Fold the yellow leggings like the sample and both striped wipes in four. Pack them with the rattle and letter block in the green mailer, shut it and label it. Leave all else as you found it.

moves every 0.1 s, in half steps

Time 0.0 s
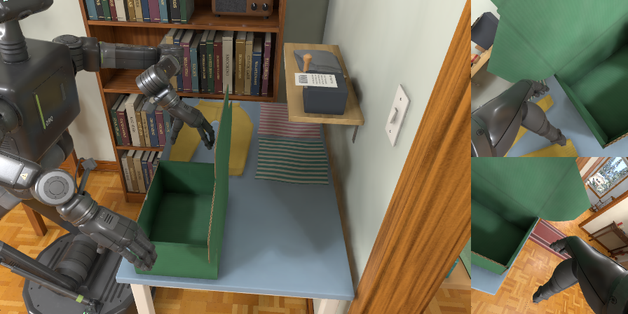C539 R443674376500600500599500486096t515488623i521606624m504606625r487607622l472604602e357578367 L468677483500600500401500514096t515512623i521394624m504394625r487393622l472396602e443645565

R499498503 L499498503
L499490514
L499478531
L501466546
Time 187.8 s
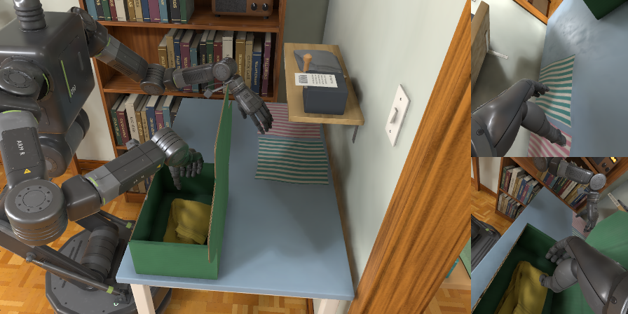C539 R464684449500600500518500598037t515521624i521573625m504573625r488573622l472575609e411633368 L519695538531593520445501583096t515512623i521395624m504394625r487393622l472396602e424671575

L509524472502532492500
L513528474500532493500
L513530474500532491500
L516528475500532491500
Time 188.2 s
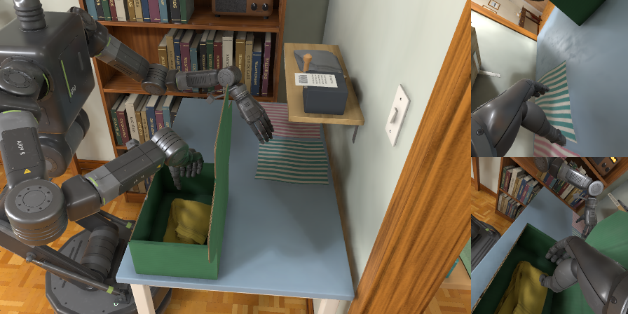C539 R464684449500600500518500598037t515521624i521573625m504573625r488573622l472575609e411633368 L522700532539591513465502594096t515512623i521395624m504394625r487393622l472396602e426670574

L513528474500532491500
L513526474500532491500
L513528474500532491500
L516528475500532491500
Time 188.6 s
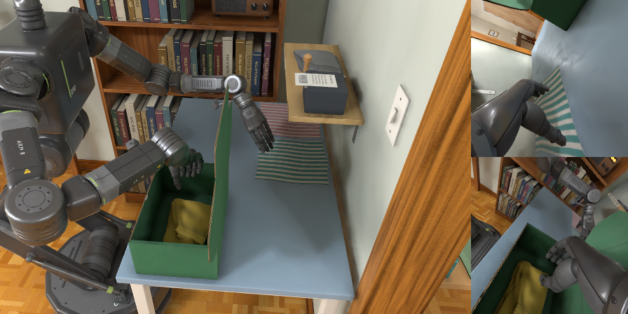C539 R464684449500600500518500598037t515521624i521573625m504573625r488573622l472575609e410633368 L525706527546589505483503599096t515512623i521395624m504394625r487393622l472396602e429668570

L514528476500530491500
L510524485500520493500
L502520492
L501518497
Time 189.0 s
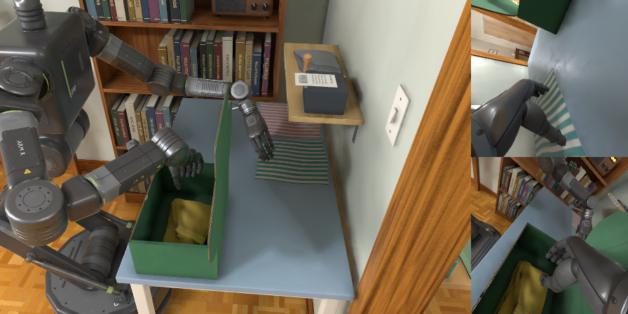C539 R464684449500600500518500598037t515521624i521573625m504573625r488573622l472575609e410633368 L528712522550586497500503600096t515512623i521395624m504394625r487393622l472396602e432666566

L499516498
L500510500
hold
hold
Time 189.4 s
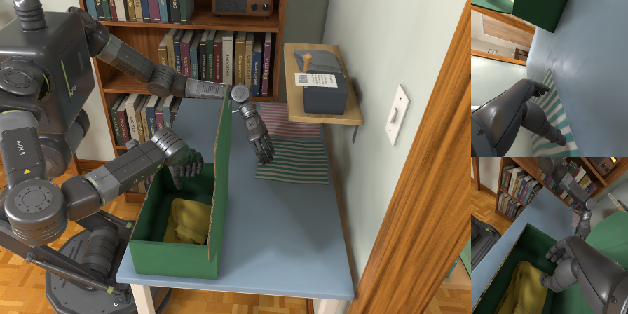C539 R464684449500600500518500598037t515521624i521573625m504573625r488573622l472575609e410633368 L528714522550586497500503600096t515512623i521395624m504394625r487393622l472396602e433666565

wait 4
L498496504
hold
hold
hold
L504500500
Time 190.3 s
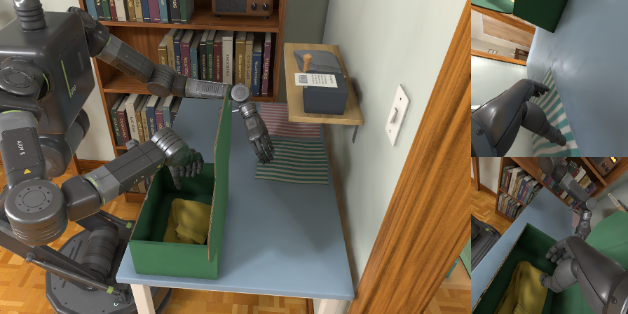C539 R464684449500600500518500598037t515521624i521573625m504573625r488573622l472575609e410633368 L528714522550586497500503600096t515512623i521395624m504394625r487393622l472396602e433666565

L509502500
L513502499
L512504500
L508500498
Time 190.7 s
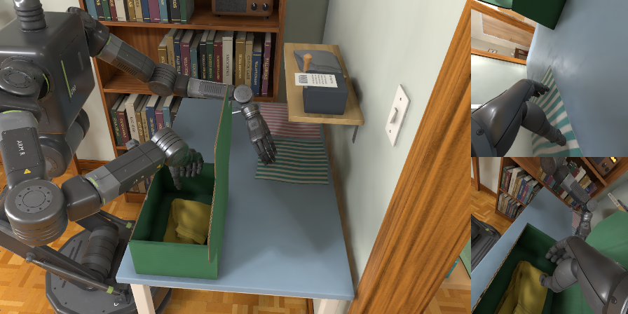C539 R464684449500600500518500598037t515521624i521573625m504573625r488573622l472575609e410633368 L531715522550586497500503600096t515512623i521395624m504394625r487393622l472396602e435664563

L502498499
hold
hold
L499500503
L498502501
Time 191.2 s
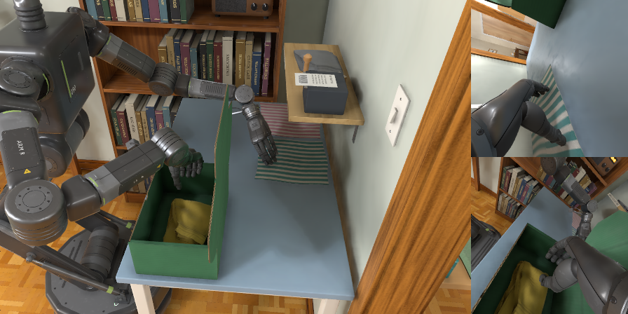C539 R464684449500600500518500598037t515521624i521573625m504573625r488573622l472575609e410633368 L531715521550586497500503600096t515512623i521395624m504394625r487393622l472396602e435664562

L498500501
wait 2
L497500502
L498502501
hold
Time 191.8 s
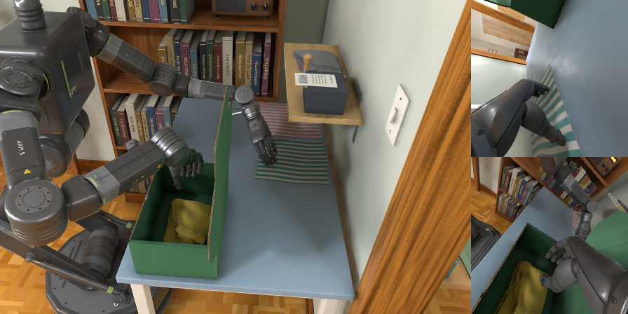C539 R464684449500600500518500598037t515521624i521573625m504573625r488573622l472575609e410633368 L531716521550586497500503600096t515512623i521395624m504394625r487393622l472396602e435664562

hold
hold
L499500503
hold
L498500501
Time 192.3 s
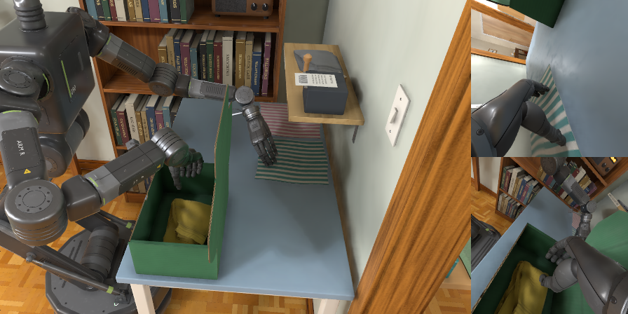C539 R464684449500600500518500598037t515521624i521573625m504573625r488573622l472575609e410633368 L531716521550586497500503600096t514512623i521395624m504394625r487393622l472396602e436663561

L497500502t501500500
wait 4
L498500501t502500500
L498502501
L498502501
hold
Lt503499500
hold
hold
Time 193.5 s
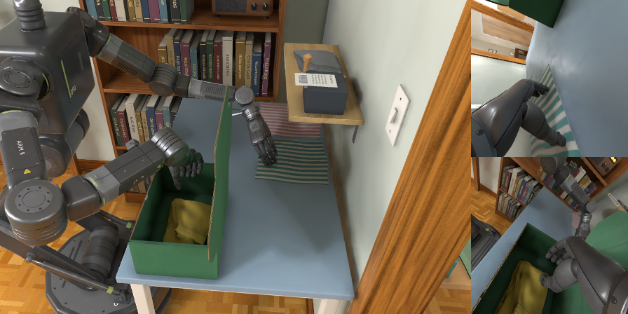C539 R464684449500600500518500598037t515521624i521573625m504573625r488573622l472575609e411633368 L531717521550586497500503600096t514513622i521394624m504394625r487393622l472396602e436664561

L490502503
L484502504
L478502506t503498500i500499499
L475500505t504498501
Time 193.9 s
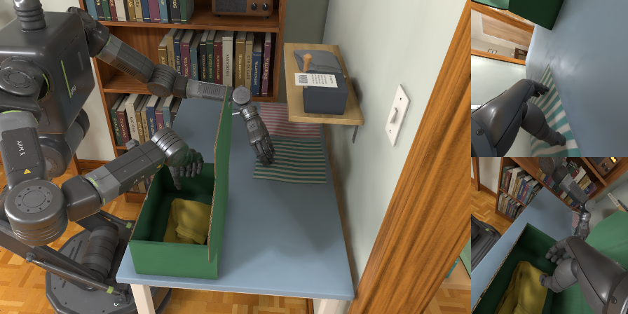C539 R464684449500600500518500598037t515521624i521573625m504573625r488573622l472575609e410633368 L529716522550586497500503600096t515511622i520395624m504394625r487393622l472396602e433666563

L469500506t504498501i501499500
L463502507t504497501
L459502509i501497499
L457502509
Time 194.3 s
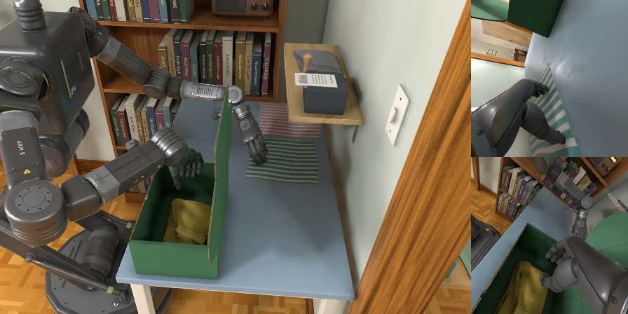C539 R464684449500600500518500598037t515521624i521573625m504573625r488573622l472575609e410633368 L522716523551586497500503600096t515509623i521393624m504394625r487393622l472396602e428670568

L457502509
L457502509i500501500
L457502509
L458502510t504500500
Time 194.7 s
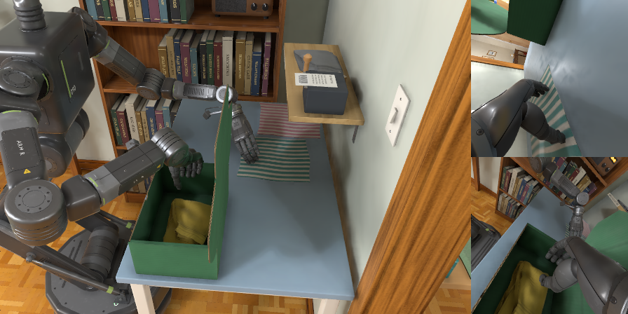C539 R464684449500600500518500598037t515521624i521573625m504573625r488573622l472575609e410633368 L514716524551586497500503600096t515508623i521394624m504394625r487393622l472396602e421674573

L457502509
L457502509t505500500
L457502509
L459502509
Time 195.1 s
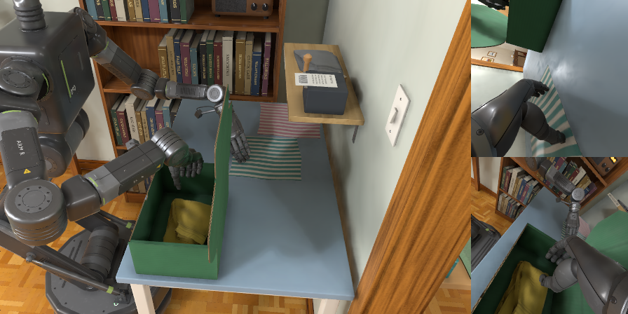C539 R464684449500600500518500598037t515521624i521573625m504573625r488573622l472575609e411633368 L506716526551586497501503600096t515508623i521394624m504394625r487393622l472396602e414677578

L459502509
L458500508
L457500509
L458502508
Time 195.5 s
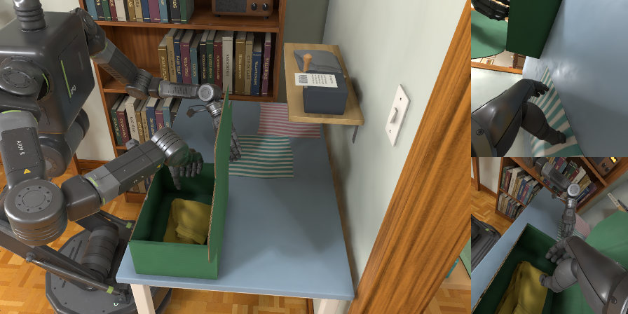C539 R464684449500600500518500598037t515521624i521573625m504573625r488573622l472575609e411633368 L499716527551586497500503600096t516509623i521394624m504394625r487393622l472396602e408679582

L472502507
hold
hold
hold
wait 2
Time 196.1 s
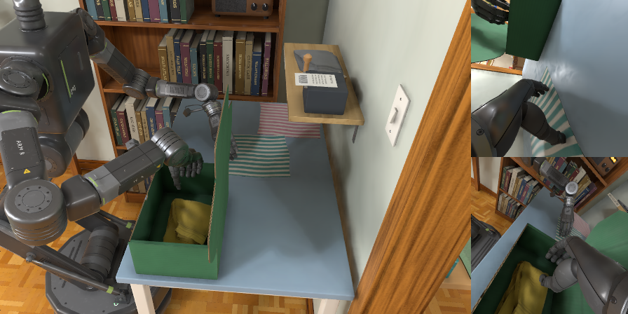C539 R464684449500600500518500598037t515521624i521573625m504573625r488573622l472575609e411633368 L496716528550586497500503600096t516509623i521394624m504394625r487393622l472396602e405680583

hold
hold
Lt503499500
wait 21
L487502501498502501500
L476500502
L468500504500504500500
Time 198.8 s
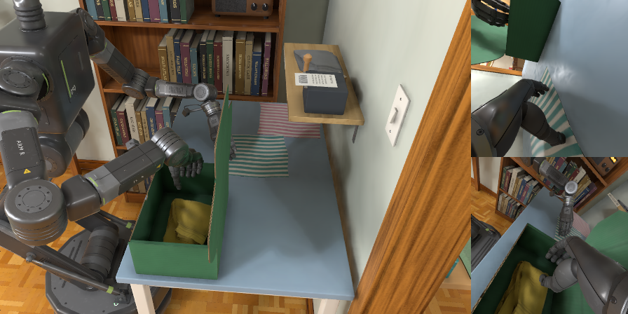C539 R464684449500600500518500598037t515521624i521573625m504573625r488573622l472575609e411633368 L494716528550586497501503600096t515509623i521394624m504394625r487393622l472396602e403680584

L468500504
L467500503500504500500
L467500503
L468500504
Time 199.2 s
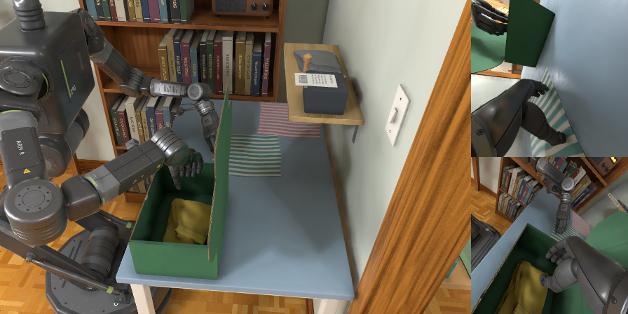C539 R464684449500600500518500598037t515521624i521573625m504573625r488573622l472575609e411633368 L489716528550586496503502600096t517509623i521394624m504394625r487393622l472396602e399680587

L470500503498502501500
L470500503500504500500
L468500504e475502509
L466500505501502502500e474504508
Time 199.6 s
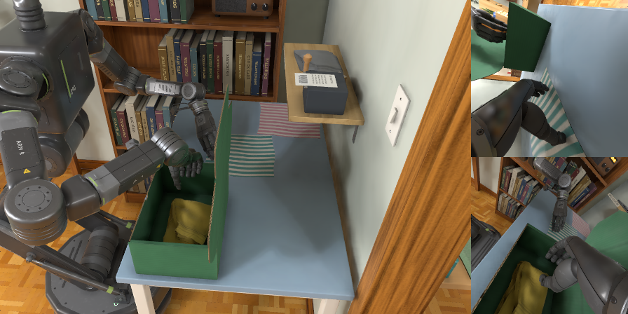C539 R464684449500600500518500598037t515521624i521573625m504573625r488573622l472575609e411633368 L483716529550586496505502600096t517509623i521394624m504394625r487393622l472396602e394680590

L467500507
L466500505499500503500
L467500507499500503500
L467500507499500503500i500501500
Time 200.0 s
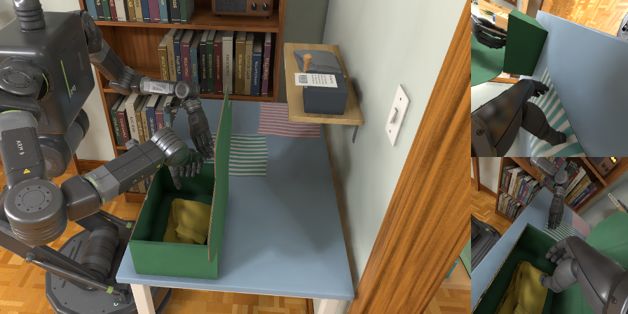C539 R464684449500600500518500598037t515521624i521573625m504573625r488573622l472575609e411633368 L475716530549587495506502600096t517509623i521394624m504394625r487393622l472396602e389680592

L466500505499500503500t502499500
L466500505499500503500
L467500507499500503500i501502500
L467500507500500504500i501501500
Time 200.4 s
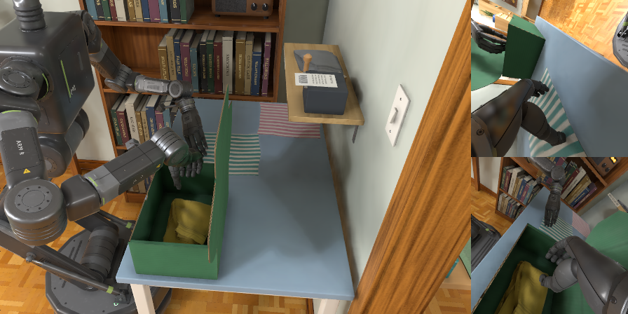C539 R464684449500600500518500598037t515521624i521573625m504573625r488573622l472575609e411633368 L470716531548588495506502600096t517508623i521395624m504394625r487393622l472396602e384680595

L466500505i500500501
L466500505499500503500t501499501
L468500504499500503500i501500500
L475500505i501502500
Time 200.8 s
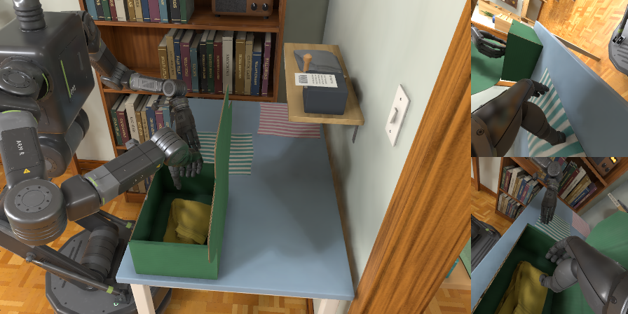C539 R464684449500600500518500598037t515521624i521573625m504573625r488573622l472575609e411633368 L462716532546589495506502600096t516508623i521395624m504394625r487393622l472396602e379678598

L481500504
L484502504t501501499i501498499
L486502503t501501499
Li501495498
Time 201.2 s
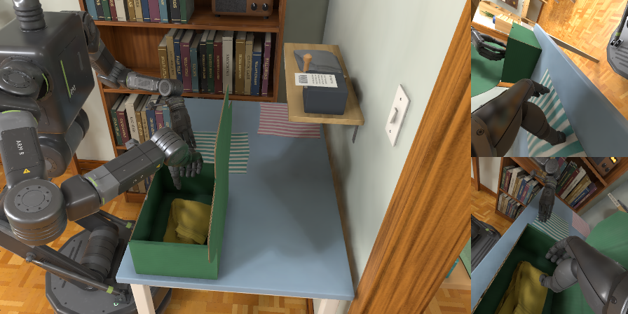C539 R464684449500600500518500598037t515521624i521573625m504573625r488573622l472575609e411633368 L459716533545589495506503600096t517508623i520399626m504394625r487393622l472396602e376677599

Li501494498
Lt501500500
Li502494497
hold
L501498502i501496498
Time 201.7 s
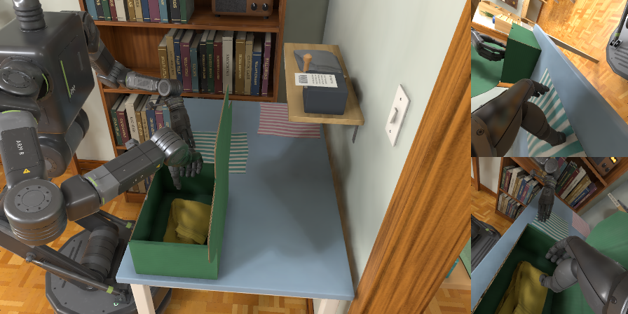C539 R464684449500600500518500598037t515521624i521573625m504573625r488573622l472575609e411633368 L458716533545589495506502600096t517508622i521395624m504394625r487393622l472396602e376677600

L501490502
L502480503i501495498
L502474503t498503501i500497499
L505472504500498500500t498492502i499503501m500503500r500502500l500502501e504500500
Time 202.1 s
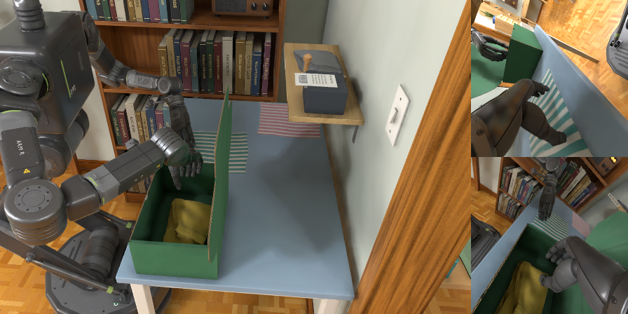C539 R464684449500600500518500598037t515521624i521573625m504573625r488573622l472575609e411633368 L458713533545589495506502600096t517509623i522394624m504394625r487393622l472396602e377676601

L512474509499488505500t498483501i499510501m500509500r500508500l501506503
L518478515496476509500t499486500i500512501m500513500r500511499l501508504
L523480519497468511500t499490500i500511500m500513500r500510499
L522482522498466513500t500489500i500511500m500512500r500511500l500505503
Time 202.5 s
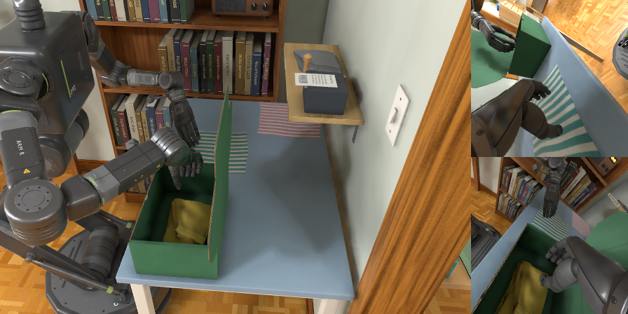C539 R464684449500600500518500598037t515521624i521573625m504573625r488573622l472575609e411633368 L461709536541591500492504600072t515494624i521407625m504407625r487405621l473403606e378677599

L524482521498466513500t500491500i500512500m500512500r500513500l500507503
L524482521498466513500t500492500i500512500m500512500r500512500l500509503
L524482521498466513500i500511500m500511500r500512500l500512501
L522480522498466513500i500505500m500505500r500505500l500511500
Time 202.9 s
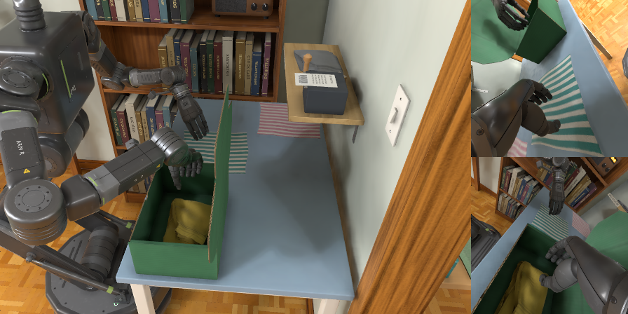C539 R464684449500600500518500598037t515521624i521573625m504573625r488573622l472575609e411633368 L465706540532595507469503595046t515483624i521422625m504422625r487420622l473415610e380679597

L522482522498466513500t500498500i500504500m500504500r500505500l500508499
L524480521498466513500t500500499i500501500m499500500l500504500
L524482521498468513500t500494499i500505499m500502500
L525482523495466512500t500501500i500501500m500500501e523508480
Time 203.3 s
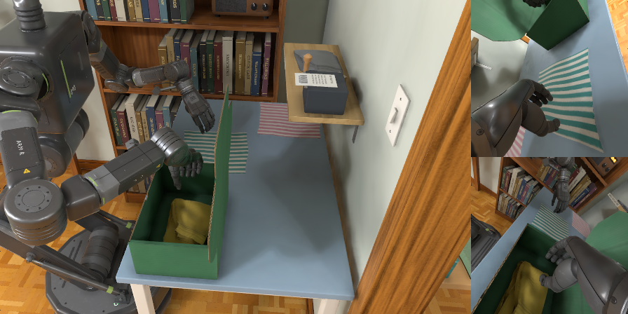C539 R464684449500600500518500598037t515521624i521573625m504573625r488573622l472575609e411633368 L469702545521597512448501585041t515481624i521426625m504425625r487425622l473423609e384680595

L524488521494466510500t500494500i500504500m500502500e515510478
L524494521493466508500t500501501i500498501m500501500e510510478
L524498521493466508500i500498500
L522500522492466507500i500498500m500499500
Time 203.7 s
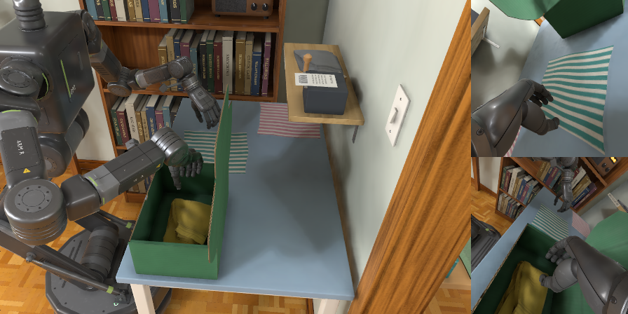C539 R464684449500600500518500598037t515521624i521573625m504573625r488573622l472575609e410633368 L474701549512599511429501571039t515480625i521426626m504426625r487425622l473423609e387682590

L524498521492466507500t500501500
L524498521494466506500
L524498521494464506500
L524498521492464507500
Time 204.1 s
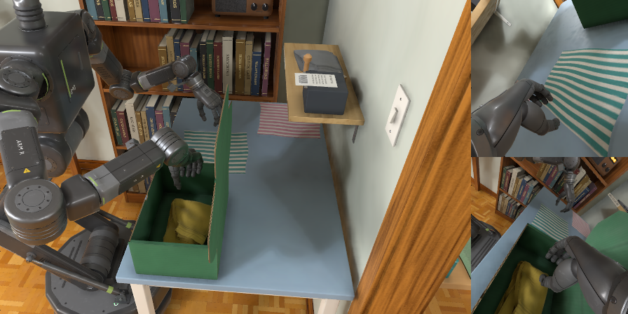C539 R464684449500600500518500598037t515521624i521573625m504573625r488573622l472575609e410633368 L478701553505600508415500552040t515481625i521426625m504425625r487425622l473423609e390683587

L522500522492466507500
L524500521492466507500
L525498523492466507500
L521498520492468507500
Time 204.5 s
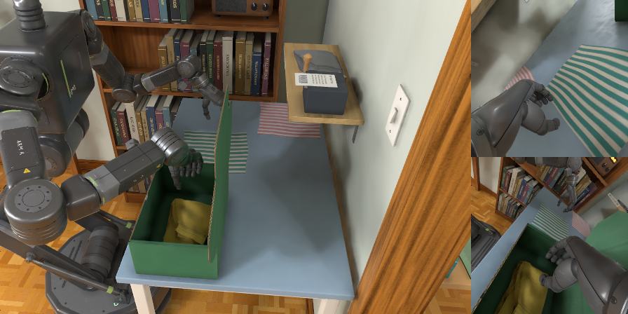C539 R464684449500600500518500598037t515521624i521573625m504573625r488573622l472575609e410633368 L482701556500600503406499533040t515481625i521426625m504425625r487425622l473423609e393684583

L512498514496478505500
hold
hold
hold
hold
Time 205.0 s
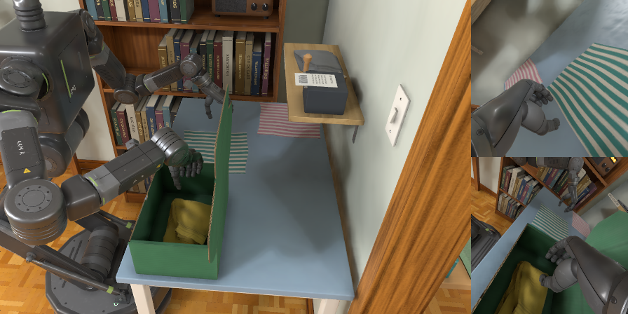C539 R464684449500600500518500598037t515521624i521573625m504573625r488573622l472575609e410633368 L484701558497600500402497521040t515481625i521426625m504425625r487425622l473423609e394684581

hold
L500500500
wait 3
R501480513500510500500t500499500i500501500r500501500l500501500
R501462527500520500500
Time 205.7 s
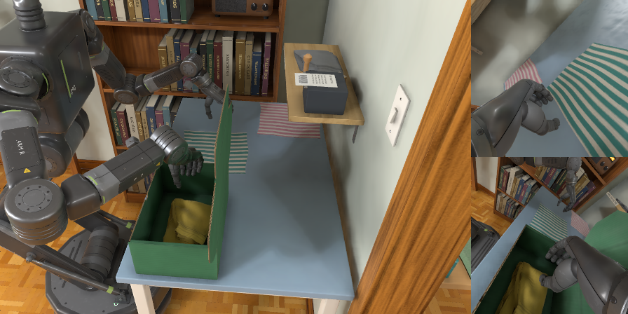C539 R464682450500600500522500598037t515521624i521573625m504573625r488573622l472575609e411633368 L484701558497600501402497521040t515481625i521426625m504425625r487425622l473423609e394684581

R503450533500526500500
R502450536500528500500
R501450534499528498500
R502454536499528498500
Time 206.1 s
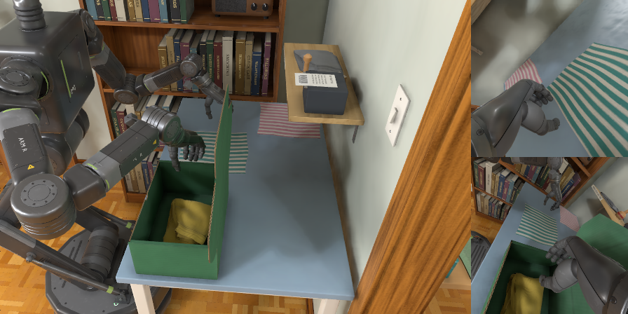C539 R465673457500600500540500592038t515520624i521573626m504573625r488574622l472576609e414631370 L484701558497600500402497521040t515481625i521426625m504425625r487425622l473423609e395684581

R507472544500532500500
R511492556500536500500
R511504560500538500500
R511504563502540499500
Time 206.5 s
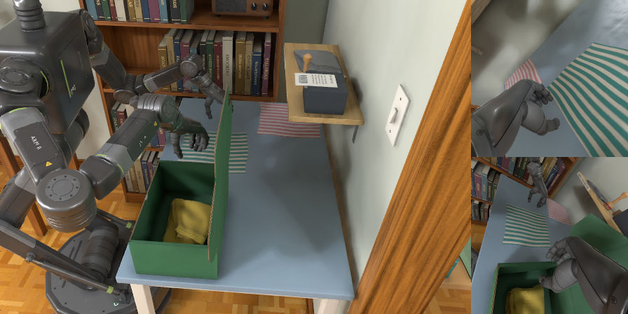C539 R467671468500600500561500579038t515520624i521574626m504573625r488574622l472576609e422633375 L484701558497600501402497521040t515481625i521426625m504425625r487425622l473423609e394684581

R511504563502542499500
R511504563500542500500
R511504563500542500500
R512508562500540500500
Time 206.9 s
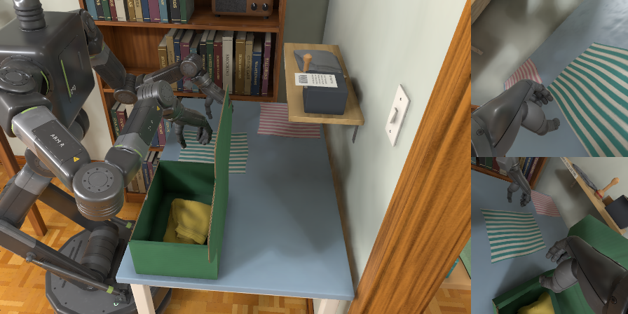C539 R469672480500600500581500559038t515520624i521574626m504573625r488574622l472576609e432638388 L484701558497600501402497521040t515481625i521426625m504425625r487425622l473423609e395684581

R513522555500536500500e541522568
R515536547498530501500
R517542541498528501500
R518546540499528503500
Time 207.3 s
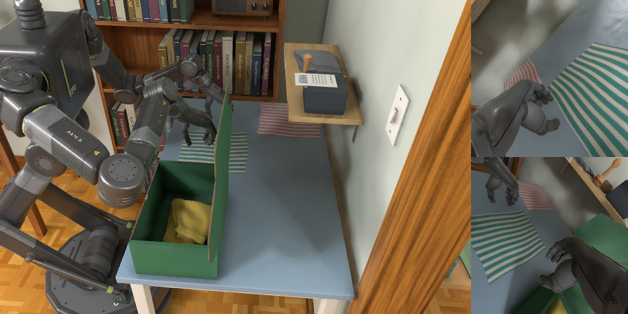C539 R472678489499600499591501542038t515520624i521574626m504573625r488574622l472576609e439643401 L485701558497600500402497521040t515481625i521426625m504425625r487425622l473423609e394684581

R518546540501528502500
R518546540501528502500
R517546541498528501500
R516546539498526501500 L499500498t500498500i500501500r500501500l500501500
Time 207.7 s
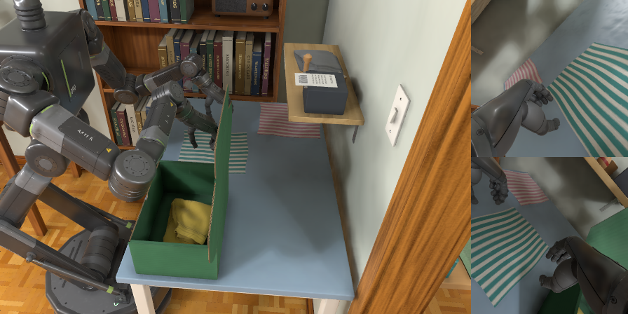C539 R476689498497600499598503522038t515520624i521574626m504573625r488574622l472576609e441650413 L485701558497600500402497521040t515481625i521426625m504425625r487425622l473423609e394684581

R513546527500518500500 L498508497t500499500m500501500
R510548513500510500500 L495516496500498500500r500501500
R506548503500506500500e494516510 L493522492
R505548501500506500500 L493522492
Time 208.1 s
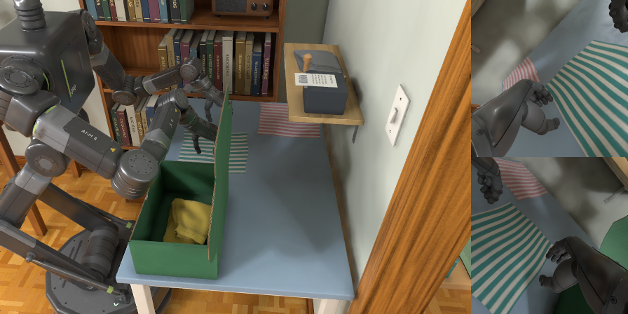C539 R478699501496600499599504514038t515520624i521574626m504573625r488574622l472576609e441655419 L484705558497600500402497520038t515480625i521427625m504426625r487426622l473424609e393685581

R507548500502506499500 L493522492500498500500
R506548503502504499500 L493522492500496500500
R506548503500504500500 L493522492
R506544503500504500500 L494522494502498499500
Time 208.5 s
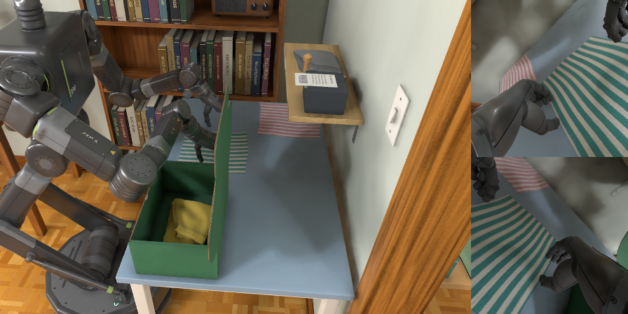C539 R480708502496600499599504512038t515520624i521574626m504573625r488574622l472576609e439658421 L483709557496600500402496519038t515480625i521427625m504426625r487426622l473424609e390687579

R504528502 L497514495
R500512500
hold
hold
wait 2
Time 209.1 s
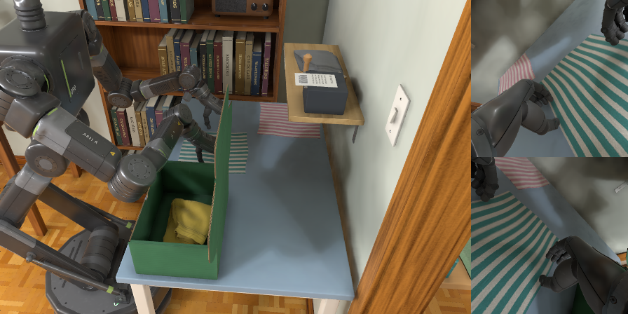C539 R480712502496600500599504510038t515520624i521574626m504573625r488574622l472576609e438660422 L483711556497600501402497518038t515480625i521427625m504426625r487426622l473424609e389687579

hold
R500496496 L499496498
hold
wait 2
Re505492501
